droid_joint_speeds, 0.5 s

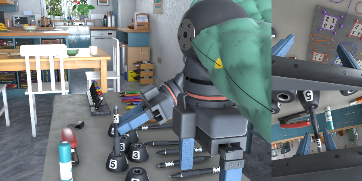R joints -46 125 34 131 24 -54 106, 762 -301 106, 88 0 -48, 0 100 0, 32. L joints 78 23 -64 107 84 -113 81, 693 -31 118, 0 0 -100, 0 100 0, 110. Torso joints 465. Camera 869 287 345, -22 -94 -25, -97 23 1

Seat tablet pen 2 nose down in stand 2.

[0.07, -0.05, -0.02, 0.09, 0.02, -0.04, -0.02, 0.71, 0.00, 0.00, 0.00, 0.00, 0.00, 0.00, 0.00, 0.00, 0.000]
